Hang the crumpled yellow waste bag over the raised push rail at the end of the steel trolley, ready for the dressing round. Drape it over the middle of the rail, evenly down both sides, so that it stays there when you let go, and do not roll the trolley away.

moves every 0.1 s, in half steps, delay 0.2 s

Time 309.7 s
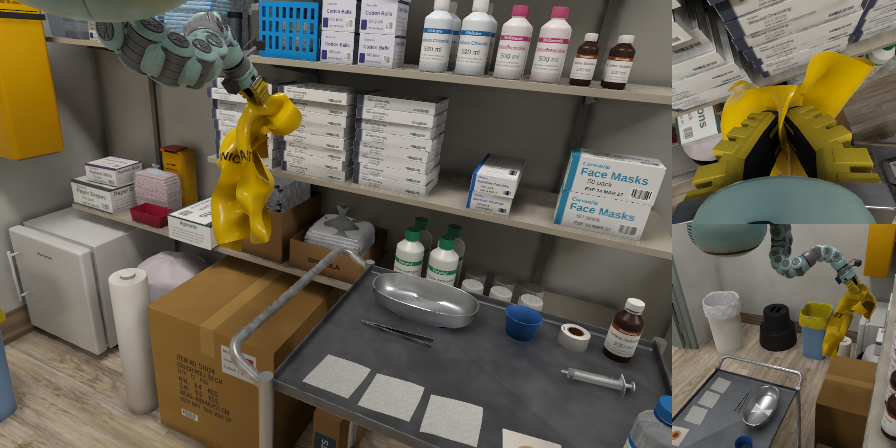C523 R451540552539575554582500442000e437513485

R500452500e500454500
R500456500e500456500
R500456500e500456500
R500458500e500456500
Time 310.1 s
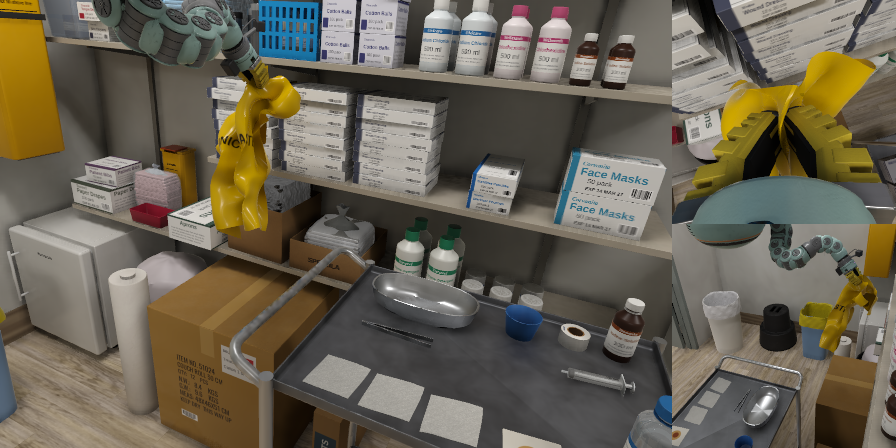C523 R451530552539575554582500442000e437503485

R500458500e501456498
R500464500e499460497
R500478500e497470496
hold
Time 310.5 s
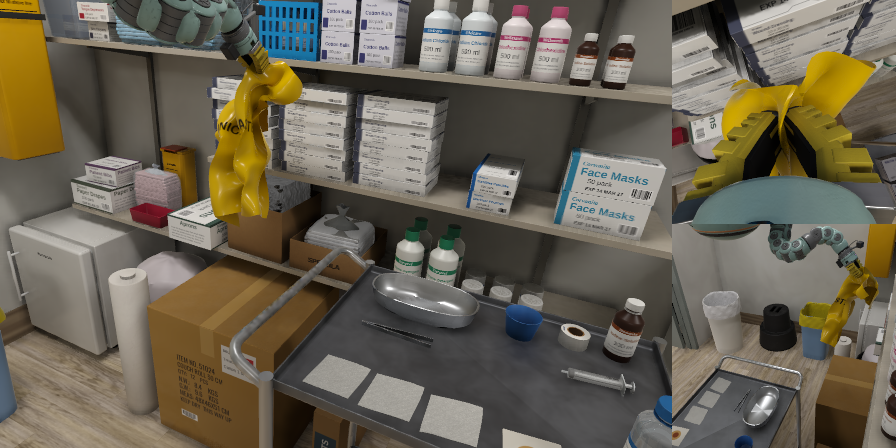C523 R451521552539574554582500442000e437494485

hold
hold
hold
hold
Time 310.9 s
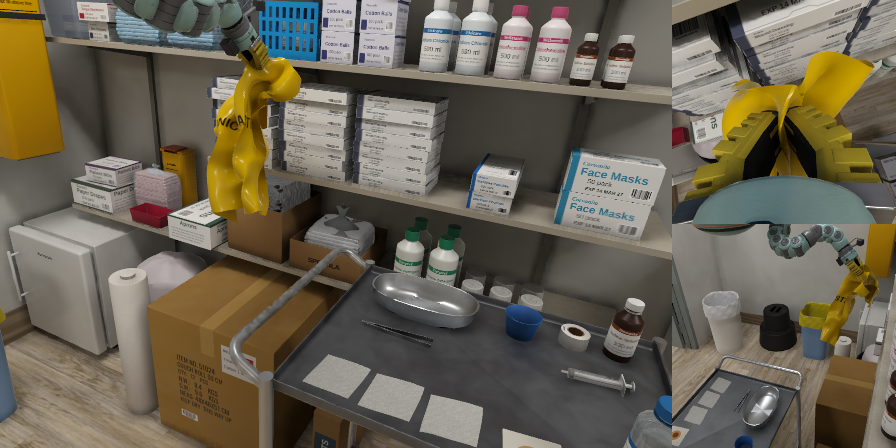C523 R451521552539575554582500442000e437492485

hold
hold
hold
hold
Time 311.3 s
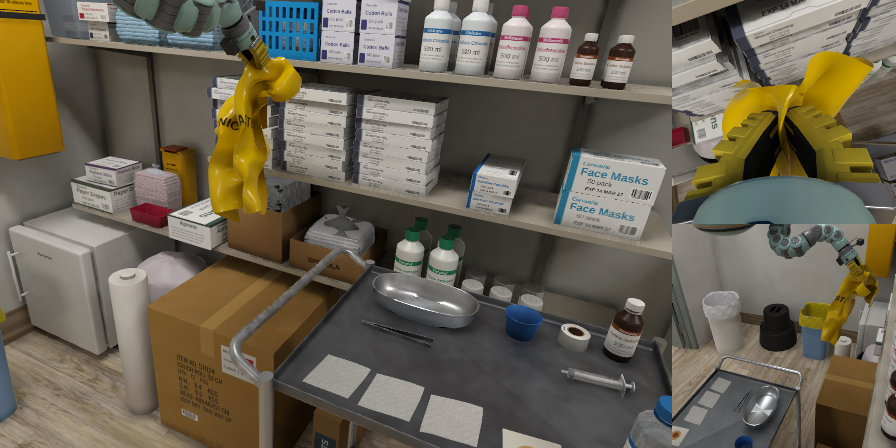C523 R451520552539575554582500442000e437492485

hold
hold
hold
hold
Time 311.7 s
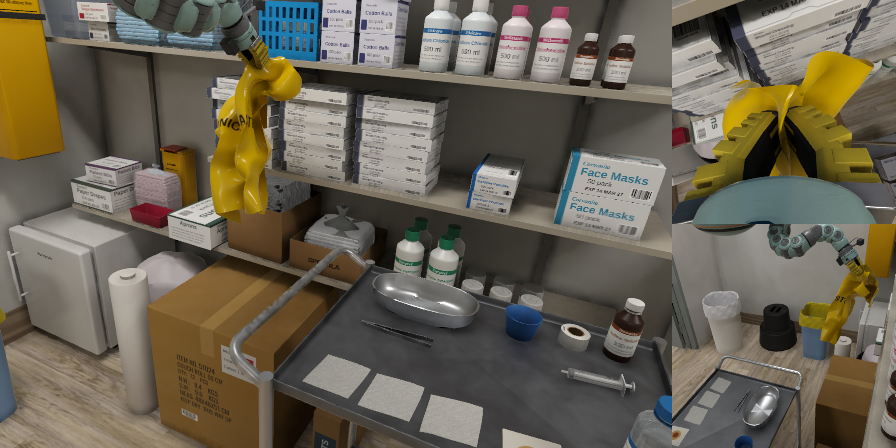C523 R451520552539575554582500442000e437492485

hold
hold
hold
hold
